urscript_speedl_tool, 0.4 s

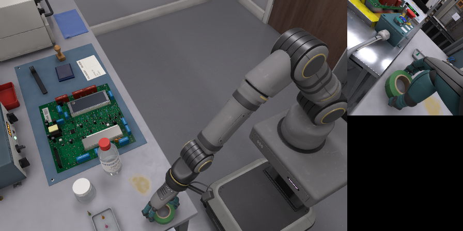R -23 786 258, 4 100 -8, -90 0 -44, 58, tips 13 4 104, 18 75 105, 4 73 105. Camera 802, 0 80 60, 100 -1 0

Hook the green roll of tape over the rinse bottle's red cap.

speedl(in_tool([-0.001, -0.002, -0.002, 0.00, 0.00, 0.00]), a=5)
rq_move(131)
set_thumb([0.002, 0.047, -0.005])
set_index([-0.002, -0.033, 0.000])
set_middle([0.000, -0.011, -0.002])
